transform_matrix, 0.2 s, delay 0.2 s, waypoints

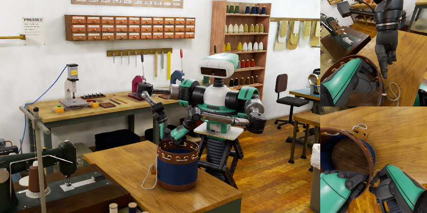R 450 -47 1036, -27 85 -45, 26 -39 -88, 0, tips 15 38 124, 16 57 126, 6 46 63, -10 43 56, -22 42 51. L 477 -23 1037, -37 -8 -92, -60 78 17, 5, tips 15 -33 125, 16 -61 126, 6 -44 65, -10 -41 59, -22 -40 53. Base. Camera 2010 835 1708, -81 -52 -25, -54 84 2
right matrix: 0.927 0.262 -0.268 0.450 0.356 -0.390 0.849 -0.047 0.118 -0.883 -0.455 1.036; gripper: 0.000; thumb: 0.015 0.038 0.124; index: 0.016 0.057 0.126; middle: 0.006 0.046 0.063; ring: -0.010 0.043 0.056; little: -0.022 0.042 0.051
left matrix: -0.708 -0.602 -0.371 0.477 -0.620 0.780 -0.084 -0.023 0.340 0.170 -0.925 1.037; gripper: 0.005; thumb: 0.015 -0.033 0.125; index: 0.016 -0.061 0.126; middle: 0.006 -0.044 0.065; ring: -0.010 -0.041 0.059; little: -0.022 -0.040 0.053
base: 0.000 0.000 0.000

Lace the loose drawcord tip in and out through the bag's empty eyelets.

right matrix: 0.927 0.262 -0.268 0.448 0.356 -0.390 0.849 -0.049 0.118 -0.883 -0.455 1.035; thumb: 0.016 0.051 0.120; index: 0.018 0.046 0.121; ring: -0.010 0.043 0.055; little: -0.021 0.041 0.051
left matrix: -0.710 -0.599 -0.370 0.479 -0.617 0.782 -0.083 -0.022 0.339 0.169 -0.925 1.038; index: 0.015 -0.061 0.126; middle: 0.006 -0.044 0.071; ring: -0.010 -0.040 0.063; little: -0.021 -0.040 0.058
